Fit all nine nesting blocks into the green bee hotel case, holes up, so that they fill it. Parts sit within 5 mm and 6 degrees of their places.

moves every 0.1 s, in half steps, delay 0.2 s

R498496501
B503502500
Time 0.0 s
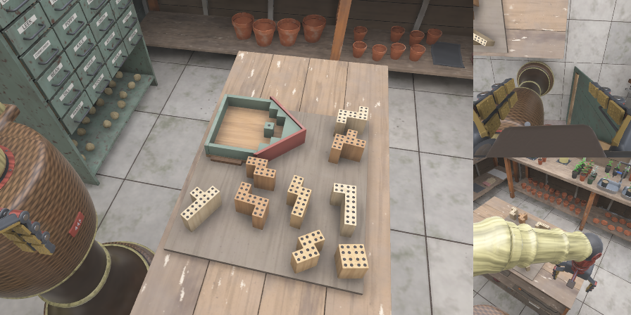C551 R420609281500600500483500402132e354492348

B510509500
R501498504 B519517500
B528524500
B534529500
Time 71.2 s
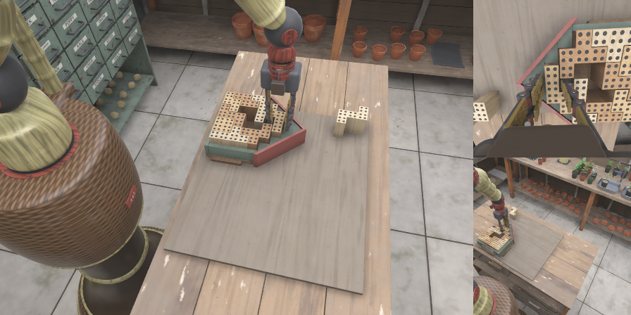C551 R515674419500600500403500526036e446526400

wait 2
R498482497
R499468498
R502458499
R510458500500500500540
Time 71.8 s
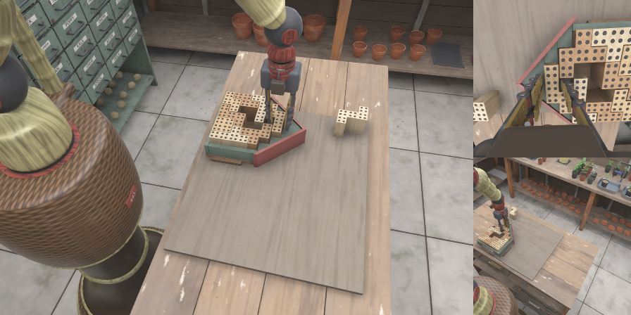C551 R515674419500600500403500526036e446526400

R538474504500500500540
R569494508500502500540
R602508513500504500540
R623510518500504500540
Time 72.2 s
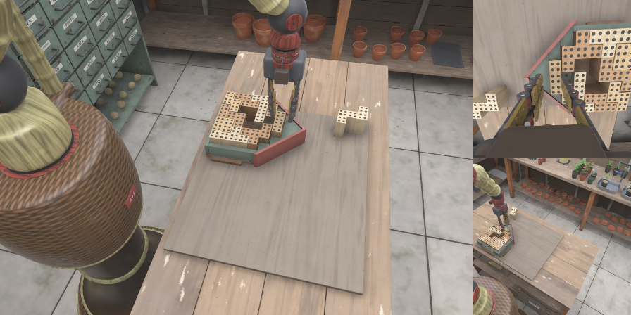C551 R519666419501600500403501526036e445524399

R630510517500504500540
R629510516502504499539
R621508514500504497500
R604506512500504497500
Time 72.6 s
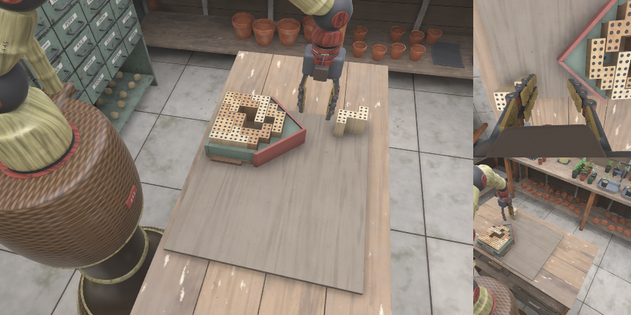C551 R544669423499600499404499529065e459539402

R572504509
R541500504500502497500
R514496502
hold
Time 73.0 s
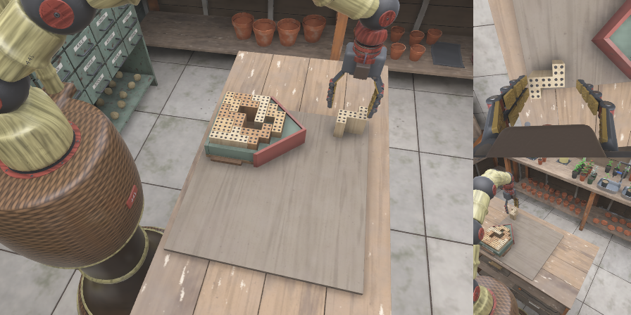C551 R566672426498600500405498531095e472558403

hold
hold
R499504498
R498512497
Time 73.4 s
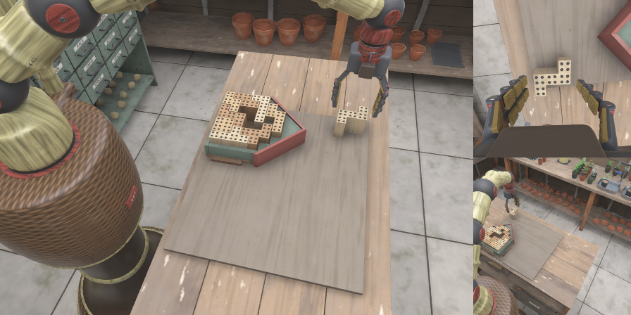C551 R568672426499600500405499532095e473560404

R496520498
R496520498502500499460
R494512499502500499460
R496502498500500500460
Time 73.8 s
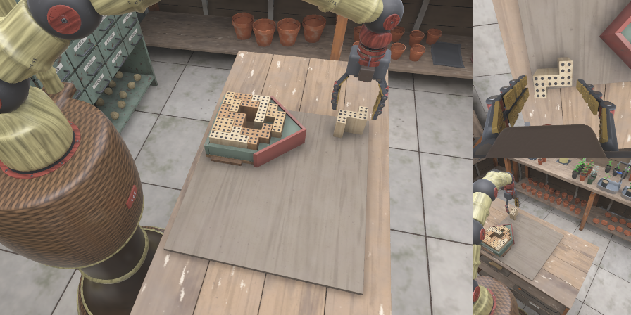C551 R568675426499600500405499532095e473562404

hold
R496498498500500500460
R496496498500500500460
R496496498500500500460
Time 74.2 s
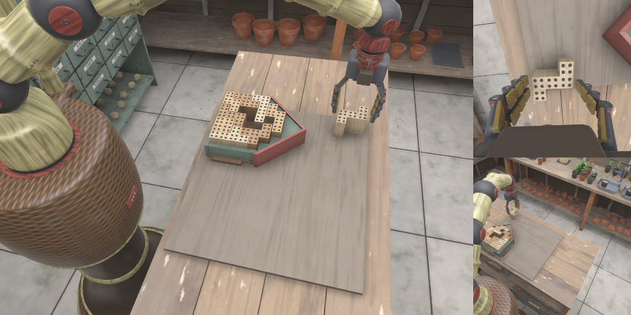C551 R568677426499600500405499532087e474563404

R496496498502500499490
R496496498502500499490
R498496497500500500490
hold
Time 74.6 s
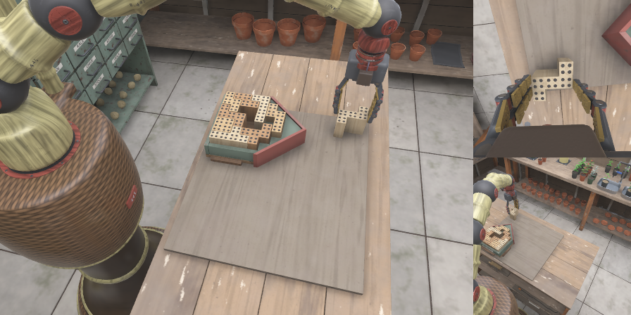C551 R568677426499600500405499532080e474563404

R497496500
R494494499499498498500
R480482497500490500500
R460464497500478500500
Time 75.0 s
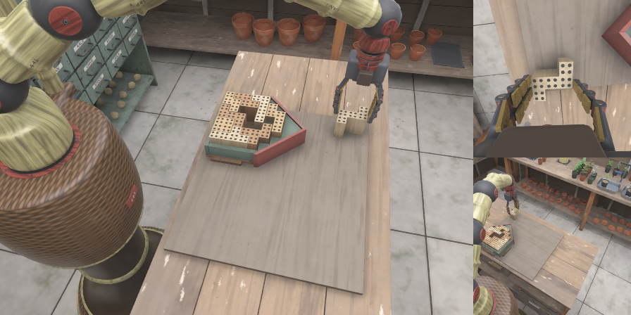C551 R568677426499600500405499532080e474563404

R432436496502460499500
R408412497500444500500
R386404495500430500500
R372412493500420503500
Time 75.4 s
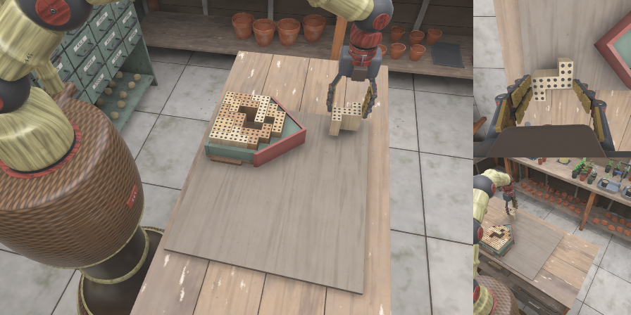C551 R561671426500600500401500516080e468551403

R366436491498416504500
R365464494498414504500
R364488495498414504500
R364498495500414503500
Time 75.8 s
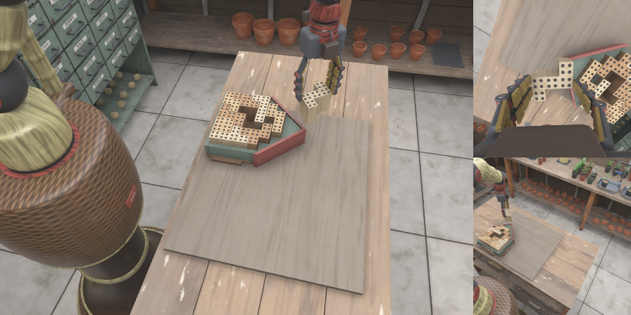C551 R536654425501600500408501461080e449526401

R371500494500420503500
R381500494500426503500
R411502494500444503500
R442504496500464503500
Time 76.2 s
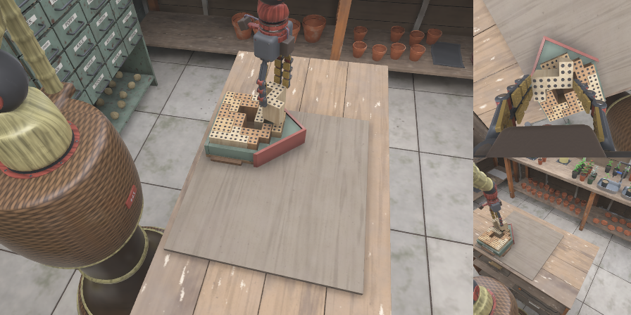C551 R508653424501600500447501415080e431513399

R473504498500484503500
R492504499
R499502498500498500500
R498500497
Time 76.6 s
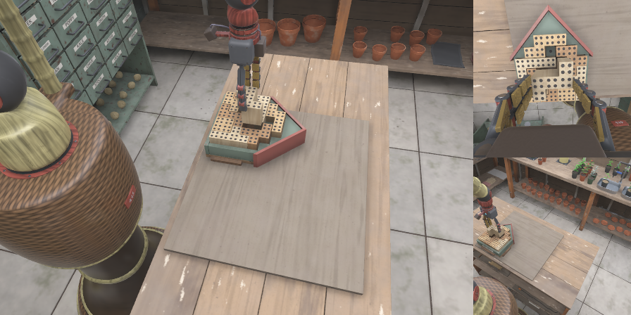C551 R494654424500600500474500403080e424510398

R496498498
hold
hold
hold
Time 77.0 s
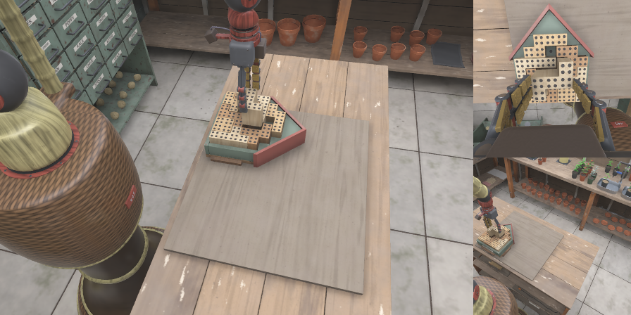C551 R495655424500600500475500403080e425510399

R499502498
R499508498500502500500
R497512500
R497510500
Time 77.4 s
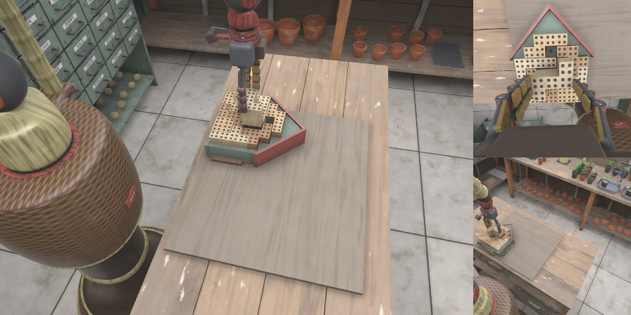C551 R495656424500600500475500403080e425510399

R496512498
R498516497
R499526498
R499536498
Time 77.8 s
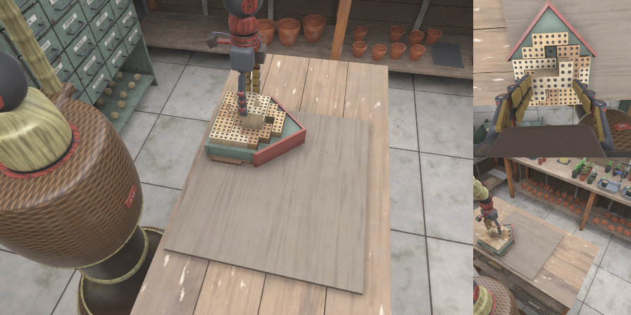C551 R494660424499600500474500403080e427512399

R497538500
R497536500
R496526498
R496518498
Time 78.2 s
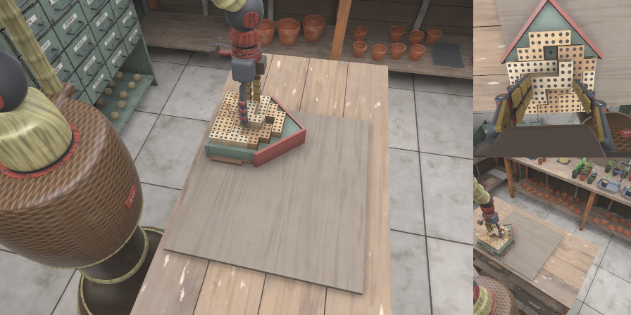C551 R495668424499600500474500403080e431516401

R496506498
R498500497500500500510
R499498498500500500509
hold
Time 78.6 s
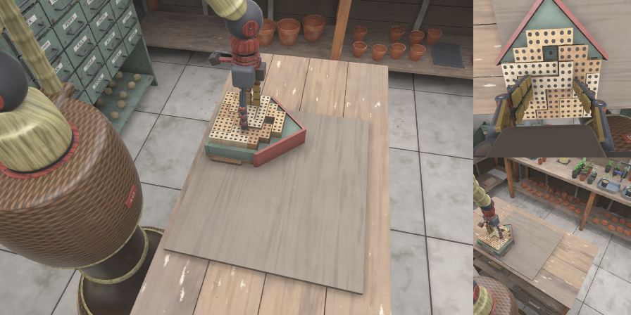C551 R495672424500600500474500403080e434518402

hold
hold
hold
hold
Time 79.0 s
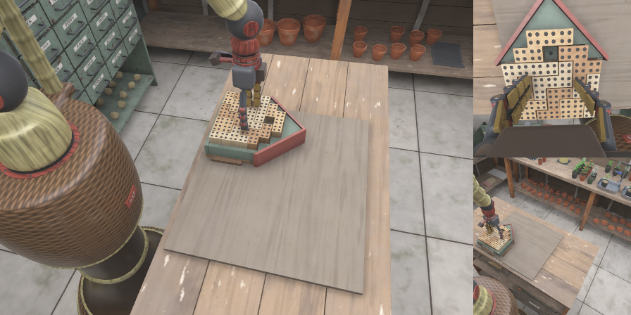C551 R495672424499600500474500403089e434519402

hold
R496484498
R496466498500500500540
R498438497500500500540
R498418497500500500540
R499400498502500499540
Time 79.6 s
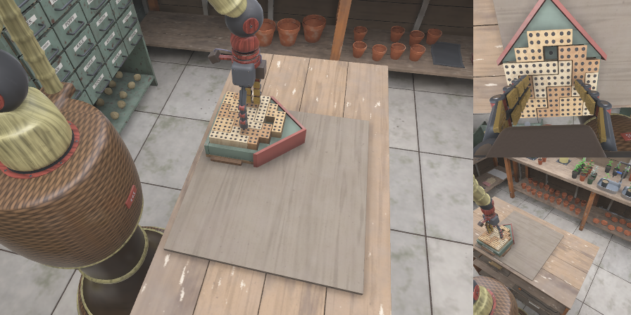C551 R495669424499600500474500403089e432517401

R499398498500500500540
R498410497498500501540
R499428498498500501538
R499452498
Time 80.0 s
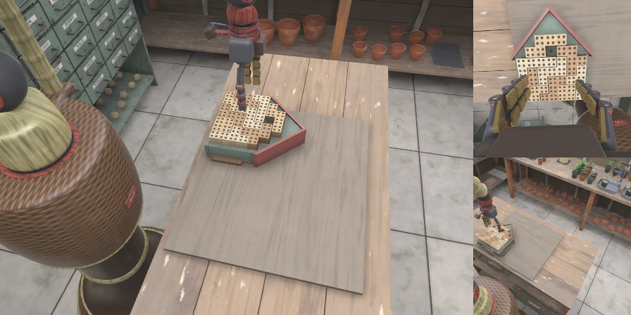C551 R495650424500600500474500403094e422508398

R499472498
hold
hold
R496496498
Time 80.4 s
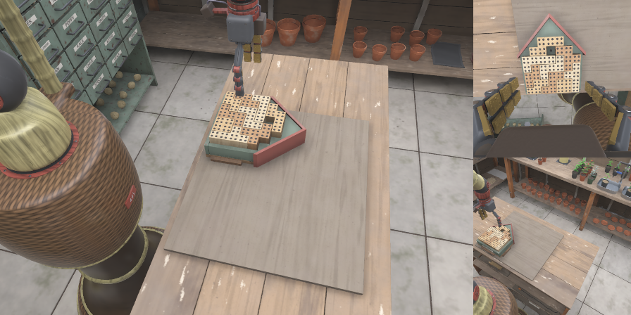C551 R495640424500600500474500403126e417504396

hold
hold
hold
hold
